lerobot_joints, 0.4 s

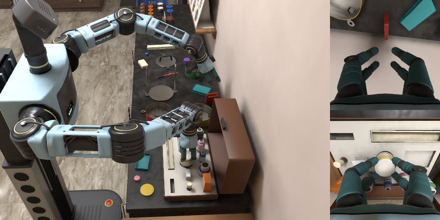R joints 99 16 -117 73 106 -69 -38, 539 -73 80, 0 0 -100, -1 100 0, 27, tips 19 -21 130, 19 22 130, -19 22 131, -19 -21 130. L joints 105 37 -123 65 -88 49 128, 697 318 152, 50 7 -86, -13 99 0, 26, tips 19 21 131, 19 -21 131, -19 -21 131, -19 21 131. Torso joints 710. Base. Camera 421 -831 1013, 3 74 -68, 100 -4 0
{"right_j1.pos": 98.6, "right_j2.pos": 15.8, "right_j3.pos": -116.9, "right_j4.pos": 73.4, "right_j5.pos": 105.9, "right_j6.pos": -69.1, "right_j7.pos": -37.8, "right_grip.pos": 24, "right_thumb_x.pos": 19.3, "right_thumb_y.pos": -21.3, "right_thumb_z.pos": 130.4, "right_index_x.pos": 18.6, "right_index_y.pos": 22.1, "right_index_z.pos": 130.5, "right_middle_x.pos": -18.6, "right_middle_y.pos": 21.7, "right_middle_z.pos": 130.7, "right_ring_x.pos": -18.6, "right_ring_y.pos": -21.1, "right_ring_z.pos": 130.4, "left_j1.pos": 104.7, "left_j2.pos": 37.4, "left_j3.pos": -122.8, "left_j4.pos": 64.9, "left_j5.pos": -87.7, "left_j6.pos": 48.5, "left_j7.pos": 128.2, "left_grip.pos": 24, "left_thumb_x.pos": 18.7, "left_thumb_y.pos": 21.4, "left_thumb_z.pos": 131.3, "left_index_x.pos": 18.6, "left_index_y.pos": -21.0, "left_index_z.pos": 131.1, "left_middle_x.pos": -18.6, "left_middle_y.pos": -21.2, "left_middle_z.pos": 131.0, "left_ring_x.pos": -18.6, "left_ring_y.pos": 21.3, "left_ring_z.pos": 131.1, "t1.pos": 710.2, "forward.pos": 0.0, "left.pos": 0.0, "turn_left.pos": 0.0}

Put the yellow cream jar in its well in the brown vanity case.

{"right_j1.pos": 96.3, "right_j2.pos": 15.2, "right_j3.pos": -116.9, "right_j4.pos": 71.6, "right_j5.pos": 105.4, "right_j6.pos": -67.9, "right_j7.pos": -38.6, "right_grip.pos": 11, "right_thumb_x.pos": 18.8, "right_thumb_y.pos": -7.1, "right_thumb_z.pos": 125.9, "right_index_x.pos": 18.6, "right_index_y.pos": -0.3, "right_index_z.pos": 122.0, "right_middle_x.pos": -18.6, "right_middle_y.pos": -1.5, "right_middle_z.pos": 121.7, "right_ring_x.pos": -18.6, "right_ring_y.pos": 0.2, "right_ring_z.pos": 121.9, "left_j1.pos": 104.7, "left_j2.pos": 37.4, "left_j3.pos": -122.8, "left_j4.pos": 64.8, "left_j5.pos": -87.7, "left_j6.pos": 48.5, "left_j7.pos": 128.2, "left_grip.pos": 23, "left_thumb_x.pos": 18.7, "left_thumb_y.pos": 21.1, "left_thumb_z.pos": 130.8, "left_index_x.pos": 18.6, "left_index_y.pos": -21.5, "left_index_z.pos": 130.8, "left_middle_x.pos": -18.6, "left_middle_y.pos": -21.2, "left_middle_z.pos": 130.6, "left_ring_x.pos": -18.6, "left_ring_y.pos": 21.3, "left_ring_z.pos": 130.7, "t1.pos": 710.2, "forward.pos": 0.0, "left.pos": 0.2, "turn_left.pos": 0.0}
